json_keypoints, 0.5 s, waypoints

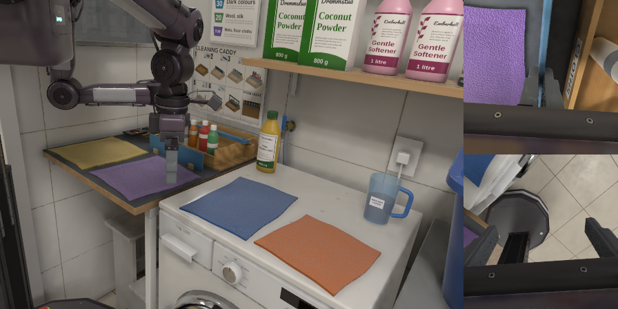R 384 -223 1044, 0 0 -100, 0 -100 0, 110. L 410 295 912, 0 0 -100, 77 64 0, 5. Base. Camera 367 -879 1321, 21 91 -35, 98 -19 8
{"right": {"points": [384.6, -223.1, 1164.2, 384.3, -157.8, 1044.3, 384.2, -287.8, 1044.0]}, "left": {"points": [409.9, 295.2, 1031.8, 419.7, 303.1, 911.8, 400.3, 287.1, 911.8]}, "base": [0.0, 0.0, 0.000]}

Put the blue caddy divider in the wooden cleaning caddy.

{"right": {"points": [384.4, -222.8, 1164.2, 384.2, -157.6, 1044.3, 384.1, -287.6, 1044.2]}, "left": {"points": [397.2, 296.7, 1189.2, 437.8, 314.0, 1077.1, 420.0, 306.0, 1071.3]}}
